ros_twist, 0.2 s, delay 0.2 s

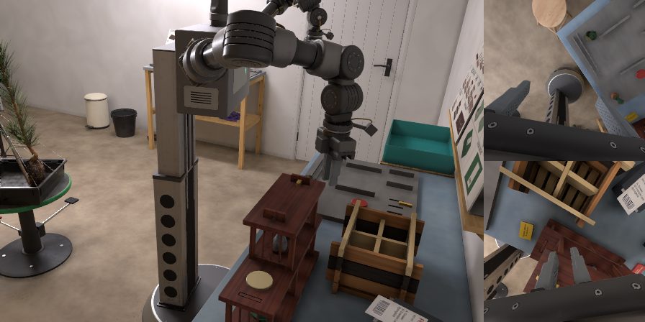R 474 -443 297, 0 0 -100, 52 -86 0, 22. L 360 360 424, 0 0 -100, 50 -87 0, 110. Base. Camera 440 -1379 732, -19 90 -40, 97 22 4

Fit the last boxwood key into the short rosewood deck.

right_twist: {linear: {x: 0.000, y: 0.000, z: 0.000}, angular: {x: 0.00, y: 0.00, z: 0.00}}
right_gripper: {position: 0.022}
left_twist: {linear: {x: 0.000, y: 0.000, z: 0.000}, angular: {x: 0.00, y: 0.00, z: 0.00}}
left_gripper: {position: 0.110}
cmd_vel: {linear: {x: 0.000, y: 0.000}, angular: {z: 0.11}}
